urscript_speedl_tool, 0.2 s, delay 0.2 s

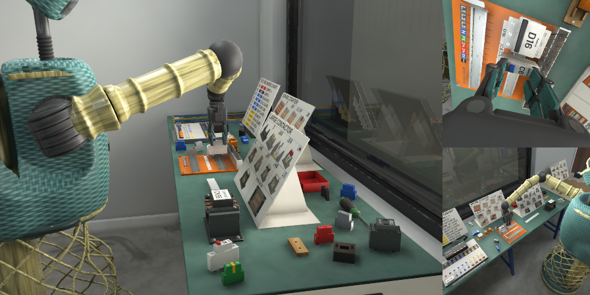R -30 462 1763, -1 100 0, 99 1 15, 44. Base. Camera 565, -1 27 96, 100 3 0

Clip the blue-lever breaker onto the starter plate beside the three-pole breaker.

speedl(in_tool([0.025, -0.001, 0.028, -0.02, 0.03, 0.04]), a=5)
rq_move(180)
set_base([0.000, 0.000, 0.00])
